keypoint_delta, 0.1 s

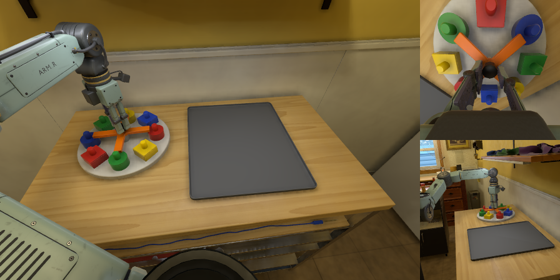R -290 389 455, 0 100 0, -83 0 56, 30. Base. Head -7 45. Camera 1347, 0 71 70, 100 0 0

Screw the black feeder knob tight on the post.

R500500500481500493519500506 B500500500
